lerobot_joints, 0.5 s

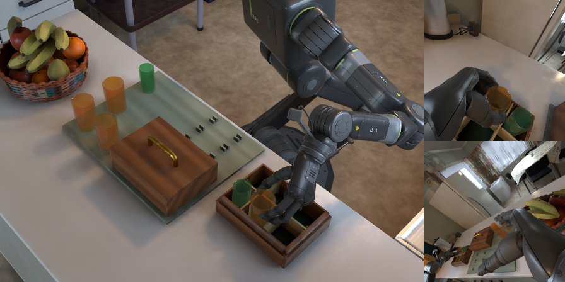R joints 75 51 -18 113 -78 64 -100, 455 -131 302, -14 97 -19, 99 14 -2, 96, tips 15 -12 123, 21 106 124, 4 106 125, -13 107 122, -28 104 102. L joints 144 111 -109 111 58 -67 88, 440 595 86, 67 -24 -70, -33 -94 1, 53, tips 15 -11 124, 24 -79 126, 7 -79 126, -10 -42 56, -22 -42 51. Torso joints 181. Base. Camera 868 1167 1039, -31 -60 -73, -90 44 2
{"right_j1.pos": 75.3, "right_j2.pos": 50.5, "right_j3.pos": -18.3, "right_j4.pos": 112.7, "right_j5.pos": -78.4, "right_j6.pos": 63.5, "right_j7.pos": -99.6, "right_grip.pos": 100, "right_thumb_x.pos": 14.9, "right_thumb_y.pos": -12.0, "right_thumb_z.pos": 123.1, "right_index_x.pos": 21.1, "right_index_y.pos": 105.6, "right_index_z.pos": 124.2, "right_middle_x.pos": 3.9, "right_middle_y.pos": 106.3, "right_middle_z.pos": 125.3, "right_ring_x.pos": -12.6, "right_ring_y.pos": 106.7, "right_ring_z.pos": 121.6, "right_little_x.pos": -28.1, "right_little_y.pos": 104.4, "right_little_z.pos": 102.2, "left_j1.pos": 144.4, "left_j2.pos": 110.5, "left_j3.pos": -109.5, "left_j4.pos": 111.4, "left_j5.pos": 58.4, "left_j6.pos": -67.2, "left_j7.pos": 88.4, "left_grip.pos": 55, "left_thumb_x.pos": 14.9, "left_thumb_y.pos": -10.6, "left_thumb_z.pos": 124.3, "left_index_x.pos": 23.5, "left_index_y.pos": -78.5, "left_index_z.pos": 125.5, "left_middle_x.pos": 6.5, "left_middle_y.pos": -78.7, "left_middle_z.pos": 125.7, "left_ring_x.pos": -10.4, "left_ring_y.pos": -42.0, "left_ring_z.pos": 56.0, "left_little_x.pos": -22.0, "left_little_y.pos": -41.8, "left_little_z.pos": 50.8, "t1.pos": 181.0, "forward.pos": 0.0, "left.pos": 0.0, "turn_left.pos": 0.0}

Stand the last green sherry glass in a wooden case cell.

{"right_j1.pos": 75.3, "right_j2.pos": 50.5, "right_j3.pos": -18.3, "right_j4.pos": 112.7, "right_j5.pos": -78.4, "right_j6.pos": 63.5, "right_j7.pos": -99.6, "right_grip.pos": 100, "right_thumb_x.pos": 14.9, "right_thumb_y.pos": -12.0, "right_thumb_z.pos": 123.1, "right_index_x.pos": 21.1, "right_index_y.pos": 105.6, "right_index_z.pos": 124.3, "right_middle_x.pos": 3.9, "right_middle_y.pos": 106.3, "right_middle_z.pos": 125.3, "right_ring_x.pos": -12.6, "right_ring_y.pos": 106.7, "right_ring_z.pos": 121.6, "right_little_x.pos": -28.2, "right_little_y.pos": 104.3, "right_little_z.pos": 102.2, "left_j1.pos": 144.9, "left_j2.pos": 105.9, "left_j3.pos": -103.5, "left_j4.pos": 110.5, "left_j5.pos": 62.6, "left_j6.pos": -73.4, "left_j7.pos": 87.2, "left_grip.pos": 71, "left_thumb_x.pos": 14.9, "left_thumb_y.pos": -4.5, "left_thumb_z.pos": 124.4, "left_index_x.pos": 23.5, "left_index_y.pos": -88.2, "left_index_z.pos": 125.5, "left_middle_x.pos": 6.5, "left_middle_y.pos": -88.1, "left_middle_z.pos": 125.7, "left_ring_x.pos": -10.3, "left_ring_y.pos": -39.9, "left_ring_z.pos": 64.6, "left_little_x.pos": -21.6, "left_little_y.pos": -39.8, "left_little_z.pos": 56.7, "t1.pos": 181.0, "forward.pos": 0.0, "left.pos": 0.0, "turn_left.pos": 0.0}
